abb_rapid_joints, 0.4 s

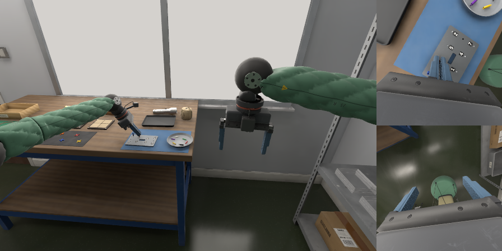R joints 96 36 -81 118 -81 98 -98, 640 -48 230, 0 0 -100, 0 -100 0, 110. L joints 79 51 -82 67 109 -69 -57, 971 450 31, 19 -46 -87, -92 -39 1, 4. Torso joints 617. Camera 154 21 552, 87 17 -47, 19 -98 0
T_ROB_R: MoveAbsJ [95.8,36.5,-81.5,117.7,-80.7,98.3,-97.9], vmax, fine, tool0;
T_ROB_R: g_MoveTo 110.0;
T_ROB_L: MoveAbsJ [79.4,51.4,-82.1,67.3,108.8,-69.0,-56.9], vmax, fine, tool0;
T_ROB_L: g_MoveTo 4.2;
Set_torso [617.1];

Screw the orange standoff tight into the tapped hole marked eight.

T_ROB_R: MoveAbsJ [95.8,36.5,-81.5,117.7,-80.7,98.3,-97.8], vmax, fine, tool0;
T_ROB_L: MoveAbsJ [79.7,40.4,-78.6,47.6,110.2,-94.7,-102.8], vmax, fine, tool0;
T_ROB_L: g_MoveTo 0.2;
